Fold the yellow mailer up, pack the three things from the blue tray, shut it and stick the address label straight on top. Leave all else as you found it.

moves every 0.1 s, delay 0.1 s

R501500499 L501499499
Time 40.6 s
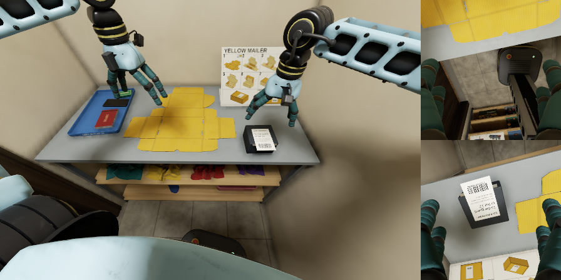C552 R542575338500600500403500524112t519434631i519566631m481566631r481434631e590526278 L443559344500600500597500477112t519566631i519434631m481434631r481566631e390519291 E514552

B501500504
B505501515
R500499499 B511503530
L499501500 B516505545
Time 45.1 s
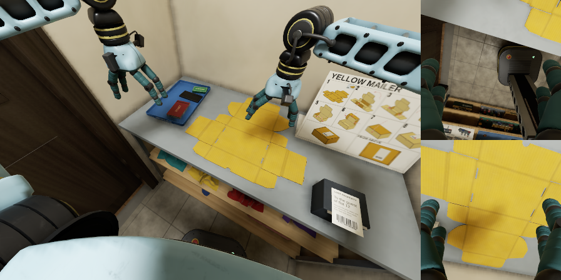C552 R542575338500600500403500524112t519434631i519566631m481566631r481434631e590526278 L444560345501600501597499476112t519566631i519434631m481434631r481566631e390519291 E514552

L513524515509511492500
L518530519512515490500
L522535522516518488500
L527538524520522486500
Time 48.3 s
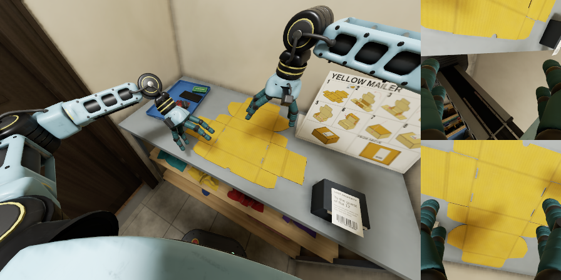C552 R542575338500600500403500524112t519434631i519566631m481566631r481434631e590526278 L479600333554578469576439477112t519566631i519434631m481434631r481566631e391561301 E514552

L479503509518513512500e504511501
L484501508513509509500
L489500505508505506500
L494500502505503504500
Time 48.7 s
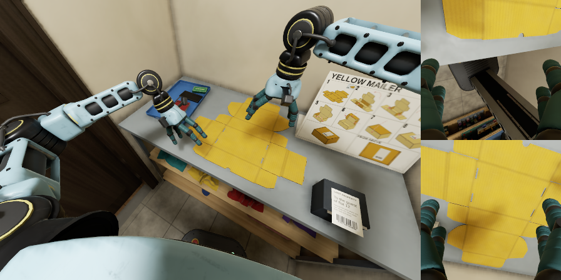C552 R542575338500600500403500524112t519434631i519566631m481566631r481434631e590526278 L474601336542587476577452459112t519566631i519434631m481434631r481566631e391563301 E514552

hold
hold
L500499499
hold
hold
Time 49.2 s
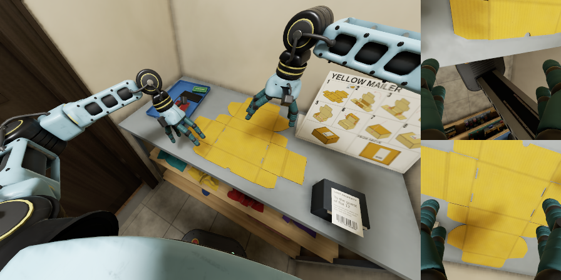C552 R542575338500600500403500524112t519434631i519566631m481566631r481434631e590526278 L472601337539589478578455456112t519566631i519434631m481434631r481566631e391563301 E514552

hold
hold
L501499498
L501498497
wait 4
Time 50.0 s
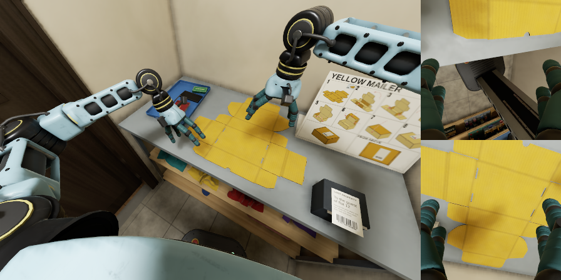C552 R542575338500600500403500524112t519434631i519566631m481566631r481434631e590526278 L473601336539589478578455456112t519566631i519434631m481434631r481566631e391563301 E514552

R508507501503485499500t500511500i500490500m500490500r500510500 L501502501t500489500i500511500m500511500r500489500
R516515504507470497500t500512500i500488500m500488500r500512500 L502504503t500488500i500512500m500512500r500488500
R523522506510457496500t500511500i500489500m500489500r500511500 L504507504t500489500i500511500m500511500r500489500
R526524507511451496500t500511499i500490499m500490499r500510499 L505508505t500489499i500511499m500510499r500489499
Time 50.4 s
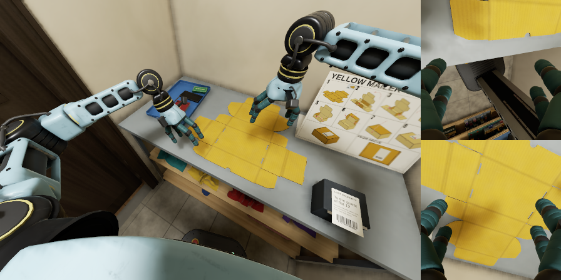C552 R545577339501600504400501507095t519445631i519556632m481556632r481444632e591527277 L473602337540589478578455456096t519555631i519444632m481444632r481556631e392563302 E514552

R527525507512449496500t500511498i500489500m500489500r500511500 L505509506t500489498i500511500m500511500r500489500
R527525507512448496500t500511492i500489495m500489495r500511495 L505510507t500489492i500511495m500511495r500489495
R527525507512448495500t500516484i500488488m500488488r500512488 L506511508t500484484i500512487m500512488r500488487
R527525507512448495500t500515483i500483482m500483482r500517482 L506512509t500485483i500516482m500517482r500483482
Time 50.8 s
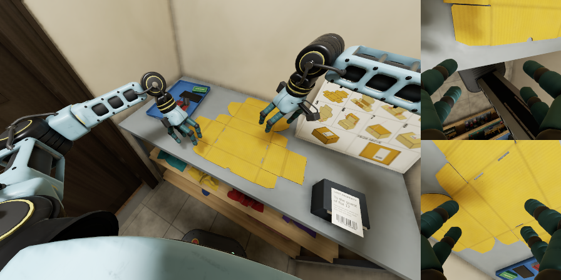C552 R553586342499598518415509449063t519463623i519541627m481541627r481459627e601534272 L474605340539589478578455456063t519538623i519459627m481459627r481541627e394565303 E514552

R527525507512448495500t500511488i500486485m500486485r500514485 L506513510t500489488i500514485m500514485r500486485
R528526507512448495500t500509493i500490489m500490489r500510489 L507514511t500491493i500510489m500510489r500490489
R528525507513448496500t500508496i500492493m500492493r500508493e519518480 L507515512t500491496i500509493m500508493r500492493
R528525508513448496500t500509498i500492496m500492496r500508496 L507516512t500491498i500508496m500508496r500492496
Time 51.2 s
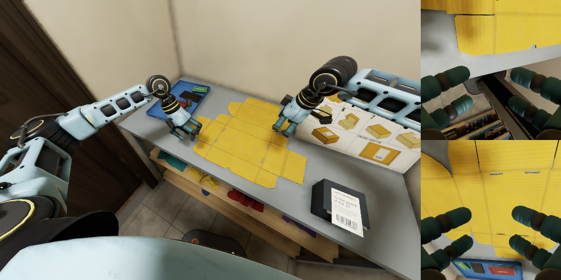C552 R562594345491596527455521413033t519477610i519526611m481526611r481474611e608540265 L476609343539589478578455456033t519523610i519474611m481474611r481526611e397567305 E514552

R528525508513448496500i500491498m500491498r500509498 L507517511i500509498m500509498r500491498
R528525508513448495500t500504499i500498498m500498498r500502498 L506517510t500496499i500502498m500502498r500498498
R527525508513448495500t500507497i500492495m500492495r500508495 L505517508t500493496i500508495m500508495r500492495
R528526509513448495500t500502499i500496498m500496498r500504498 L504517507t500498499i500503499m500504498r500497499
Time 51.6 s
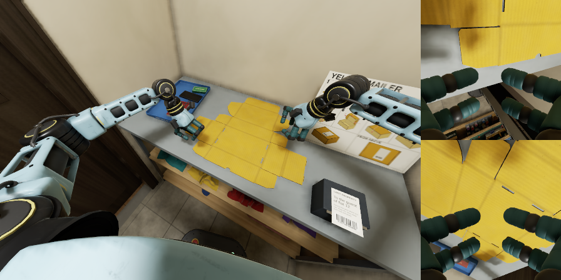C552 R569601348480593531501532405020t519483609i519520609m481520609r481480609e611544261 L478614347539589477578455456020t519517609i519480608m481480609r481520608e400568307 E514552

R528525509513448495500t500504497i500491496m500491496r500509496 L503516505t500496498i500508497m500509496r500492497
R528526509513448495500t500497502i500500503m500500503r500499503 L503515504t500503503i500499503m500499503r500501503
R528529510513448496500i500502503m500502503r500498503 L502513503t500503502m500498503
R526533510512451496500 L502512502
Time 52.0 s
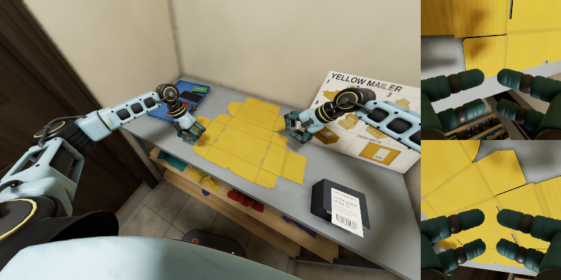C552 R577609351468590528551541425012t519486608i519514607m481514607r481486607e612551260 L479619348539589478578455456013t519514608i519485607m481486607r481515607e402570308 E514552

R522538511509463497500 L501511502r500501501
R515539510506476498500 L501510502
R508530507
R504518503
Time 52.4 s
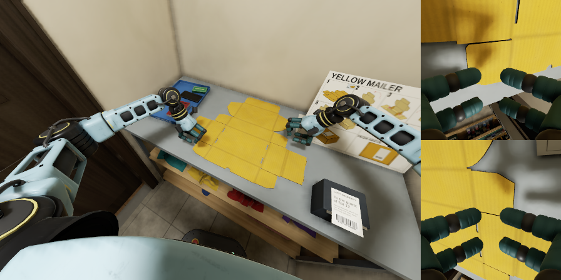C552 R583620354460589521576545454017t519484609i519516609m481516609r481484609e608558265 L480623349539589478578455456017t519516609i519483609m481484609r481517609e403572308 E514552

hold
R500502499501500499500
hold
hold
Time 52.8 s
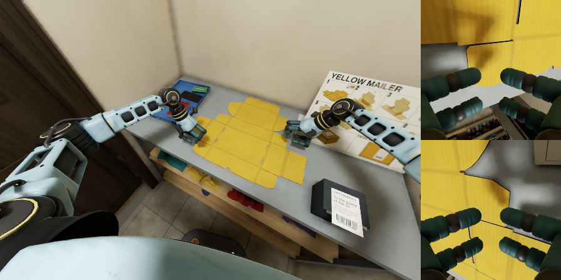C552 R584624355460589522578545456017t519484609i519516609m481516609r481484609e606560267 L480623349539589478578455456017t519516609i519483609m481484609r481517609e403572308 E514552

hold
hold
R500498499 L499500499
R499498498
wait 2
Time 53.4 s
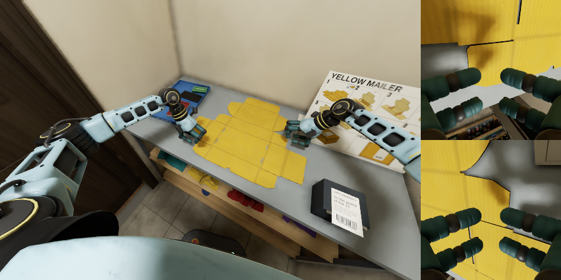C552 R584623355460589522578545456017t519484609i519516609m481516609r481484609e606560267 L480623349539589478578455456017t519516609i519483609m481484609r481517609e403572308 E514552

R500499499
hold
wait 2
R500512498 L500512500
R500524497500501500500 L501524501500501500500
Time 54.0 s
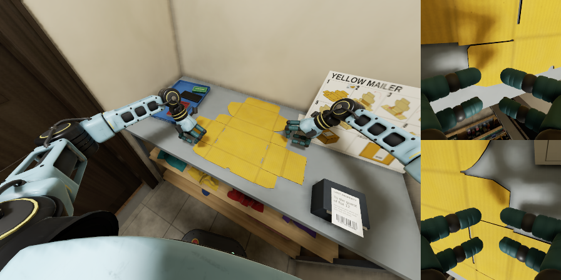C552 R584623355460589522578545456017t519484609i519516609m481516609r481484609e606560267 L480623350539589478578455456017t519516609i519483609m481484609r481517609e403572308 E514552

R500530497 L501530502
R499527498 L502527501
R496518497 L503519501
R494510497 L504511499
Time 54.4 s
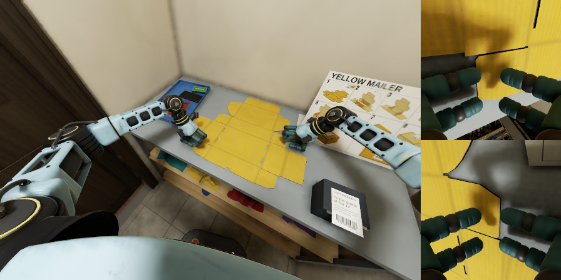C552 R584632354460589522577545456017t519484609i519516609m481516609r481484609e605563267 L480632350539589477577455456017t519516609i519483609m481484609r481517609e405575308 E514552

R490505496501497500500 L500505491500497500500
R486502497501494500500 L496502480500494500500
R483500498500492500500 L491501471500492500500
R481500499500491500500 L488501466500490500500
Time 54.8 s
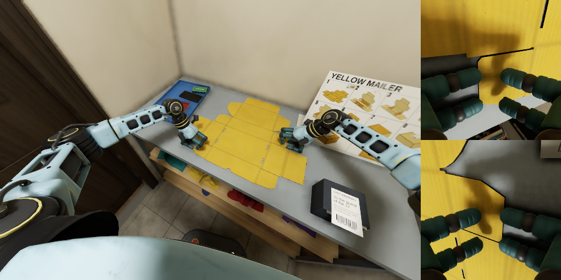C552 R581634354460589521579546458017t519484609i519516609m481516609r481484609e605564268 L480634348540589479579455458017t519516609i519484609m481484609r481517609e404576307 E514552

R480500499500490500500 L487500464500490499500
R480500499500490500500 L486500464499490499500m500499501
R480500499500490500500 L487500463499490499500
R480500499500490500500i500501501m500501501 L488500463499490500500
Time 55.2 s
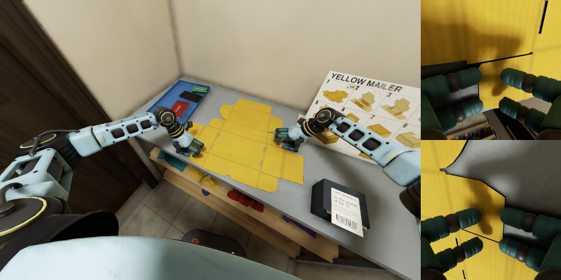C552 R576634354458589517583545467017t519484609i519516609m481516609r481484609e603565270 L476634338542589484583455467017t519516609i519484609m481484608r481517609e395574300 E514552

R480500499500490500500 L488500463499490500500m500498501
R480500499500490500500 L489500464499491500500
R482500499500492500500 L491500469499492500500m500499501
R486499499500494500500m500501501 L493499476499494499500
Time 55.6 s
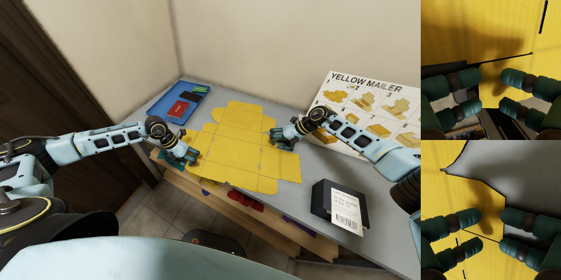C552 R570634354456589512586545476017t519484609i519517609m481517609r481484609e600565273 L473634327543589488586455476017t519516609i519484609m481483609r481517609e387571293 E514552

R494496500500496500500 L493496484i500498501
R501492501 L493492490i500498502m500501500
R504492501 L494492494i500500501
Li500501500
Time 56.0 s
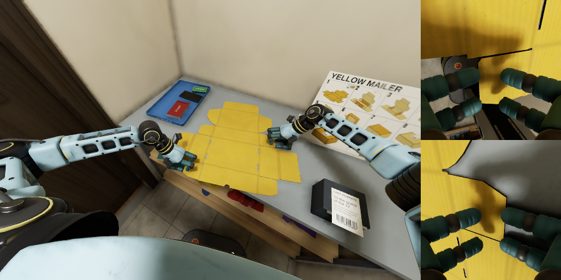C552 R568632354456589510587545479018t519484609i519517609m481517610r481484609e599565274 L471633322545589490587454479018t519516609i519482610m481483610r481517609e383568289 E514552

Rm500500499 Li500501499
hold
Ri500499500
R500499499
L501496499501500501500t500506500i500494500m500494500r500506500
L508478500502500506500t500516507i500484507m500484507r500516507
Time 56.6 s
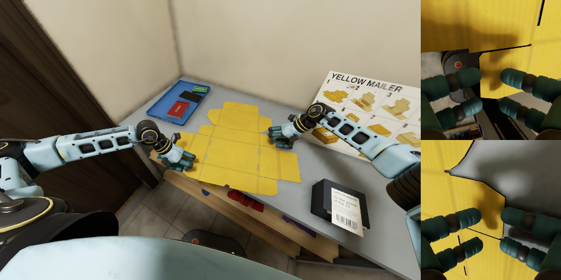C552 R568631354456589510587545479017t519484609i519517609m481517609r481484609e599564274 L470632322545589489586454479017t519516609i519483609m481483609r481517609e382567288 E514552

L518461502503500511500t500524518i500473521m500473521r500527521
L533458512503500515500t500529520i500473520m500473520r500527520
L544468524504500517500
L553481535504500517500i500487504m500487504r500513504
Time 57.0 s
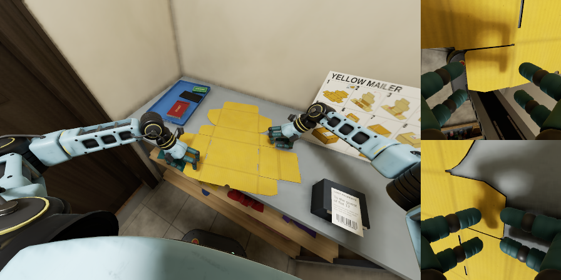C552 R569631354456589510587545479017t519484609i519516609m481517609r481484609e599564274 L476622324535593491591464478075t519547629i519456629m481456629r481544629e390569298 E514552

L557489541504500517500t500504501m500493501
L559494542505500517500
L559496543505500516500t500501500
L559499543505500516500
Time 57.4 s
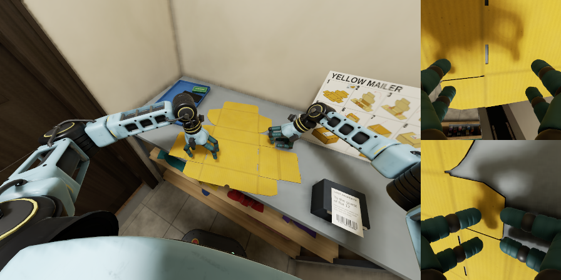C552 R568631354456589510587545479017t519484609i519516609m481517609r481484609e599564274 L492619336517598494596482477090t519553631i519447631m481447631r481553631e415572313 E514552

L556502541505500515500
L544516532505500512500
L529529520504500508500
L514534510
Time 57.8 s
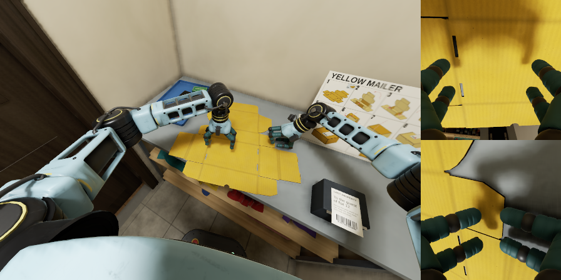C552 R568631354456589510587545479017t519484609i519516609m481517609r481484609e599564274 L507620347503600497597496477091t519553631i519447631m481447631r481553631e434570318 E514552

L504531504
L500523501
L499516500
hold
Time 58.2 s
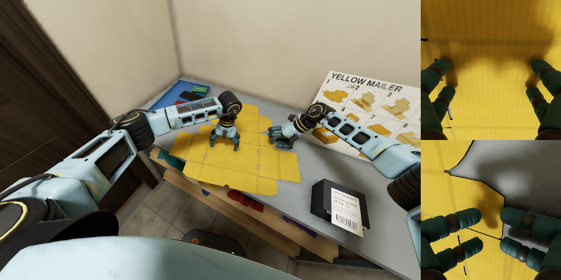C552 R568631354456589510587545479017t519484609i519516609m481517609r481484609e599564274 L510629350499600499597500477091t519553631i519447631m481447631r481553631e441572318 E514552

L499507500
hold
hold
R501504500500501500500 Li500501501r500500501
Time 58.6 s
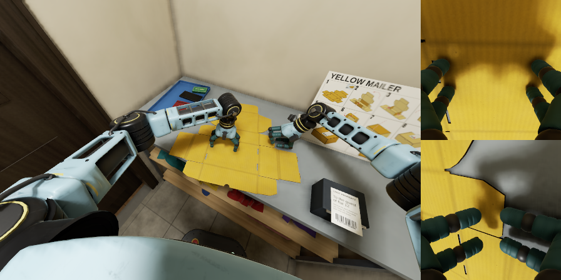C552 R568631354456589510587545480017t519484609i519516609m481517609r481484609e599565275 L511630351500600500597500477091t518553631i519446631m481446631r481553631e441572319 E514552

R502507499 Lm500501501
R501508500
R498506500500501500500e498499503 Li500502501
R495503501
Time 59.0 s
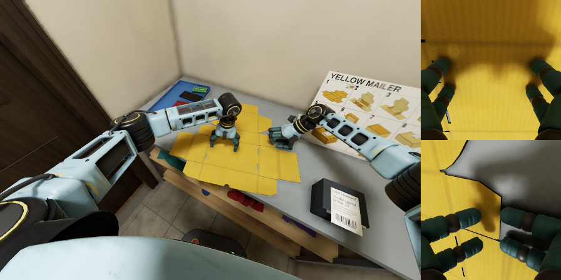C552 R569633354456589510587545479017t519484609i519516609m481517609r481484609e599565275 L511630351500600500597500477091t518553631i519446631m481446631r481553631e441572319 E514552

R494501502
R495499501i500501500
R496497501500500501500m500500501 Lm500502500
R498495500501500504500
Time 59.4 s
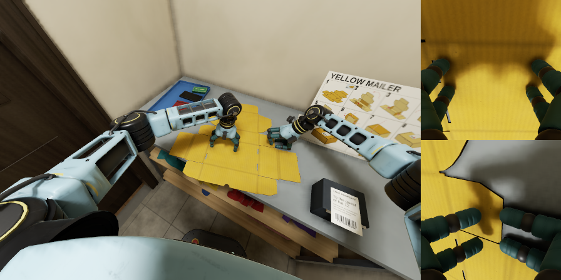C552 R568634355456589511587545478016t519484609i519516609m481517608r481484609e598565275 L511630351500600500597500477091t519553631i519446631m481446631r481553631e442572319 E514552

R499493500502500508500
R500491500503500512500 Li500503500
R499489500504500515500 Lt500501501r500501500
R498487501504500517500
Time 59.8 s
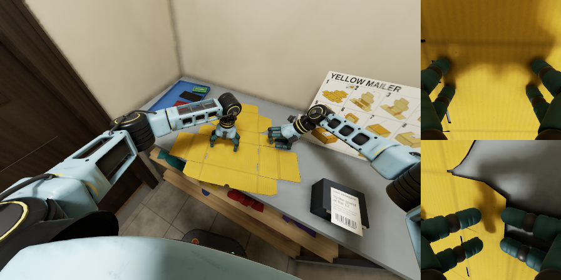C552 R567632355451586512583551479018t519484609i519517609m481518610r481484609e599565274 L511630351500600500597500477091t519553631i519446631m481447631r481553631e441572319 E514552

R497485501504500516500m500499499 Li500503501
R496484501503500512500 Lm500501501
R494483501
R490482502 Li500503501m500502501r500499500
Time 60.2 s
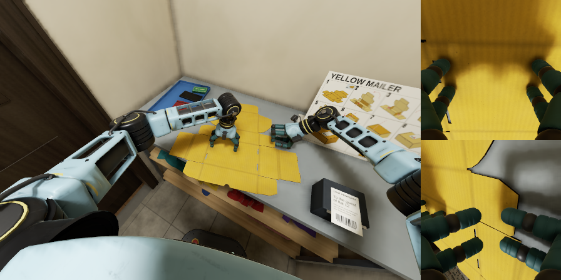C552 R566627355437576515574565482018t519484609i519517609m481517609r481484609e601567272 L511630351500600500597500477091t518554632i519447631m481447631r481554631e441572319 E514552

R487481503 Lt500497500i500508501m500508501r500493501
R483480504 Lt500493500i500514501m500514501r500486501
R481481505 Lt500490501i500519501m500518501r500483501
R478483506 Li500515501m500514501r500486501
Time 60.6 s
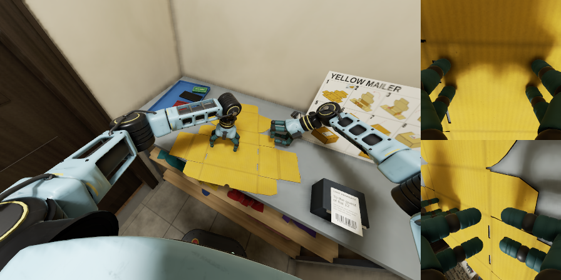C552 R562621356435575516572567482018t519484609i519517609m481517609r481484609e601565272 L511630351500600500597500477086t518551631i519449631m481449631r481551631e441572319 E514552

R475485506 Lt500496500i500507501m500507501r500492501
R472488507 Lt500499500i500501501m500501501r500498501
R470492507 Lt500501499i500499500m500499500r500501500
R470498507 Lt500502500i500497500m500497500r500502500
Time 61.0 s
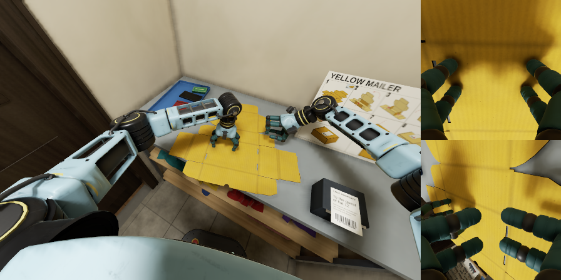C552 R556617358435575516572567482018t519484609i519517609m481517609r481484609e600564274 L511629351500600500597500477077t518548632i519455632m481455632r481546632e441572319 E514552

R471502507 Lt500503500i500496500m500496500r500503500
R474507506 Lt500504499i500492499m500492499r500507499
R476511506 Lt500504499i500490499m500490499r500509499
R479513505 Li500489499m500490499r500511499
